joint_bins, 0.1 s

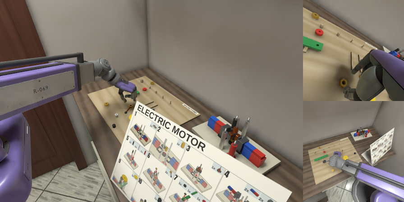R joints -40 76 72 -37 -62 76, 572 314 59, 0 0 -100, 92 -38 0, 16, tips 15 23 122, 15 72 123, 6 36 86, -9 32 79, -18 32 70. Torso joints 696. Base. Camera 282 -422 584, 41 72 -57, 86 -51 -3

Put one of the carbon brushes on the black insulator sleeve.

128 126 129 128 129 129 45 128 128 128 128 128 128 128 128 128 128 128 128 128 128 128 128 128 128 128
